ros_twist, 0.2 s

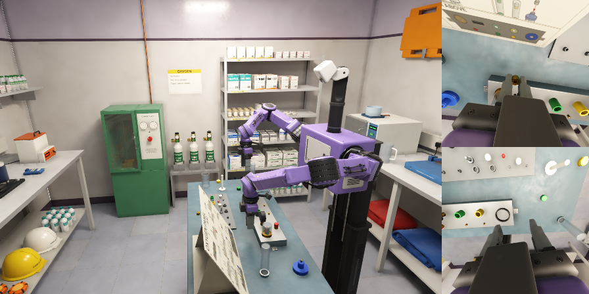R 399 -261 211, 0 0 -100, 0 -100 0, 59. L 496 91 80, 0 0 -100, -12 -99 0, 16. Base. Camera 850 1047 792, -22 -92 -32, -97 23 -1

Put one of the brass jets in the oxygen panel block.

right_twist: {linear: {x: 0.000, y: 0.000, z: 0.000}, angular: {x: 0.00, y: 0.00, z: 0.00}}
right_gripper: {position: 0.059}
left_twist: {linear: {x: -0.127, y: -0.183, z: 0.130}, angular: {x: 0.00, y: 0.00, z: 0.00}}
left_gripper: {position: 0.000}
cmd_vel: {linear: {x: 0.000, y: 0.000}, angular: {z: 0.00}}
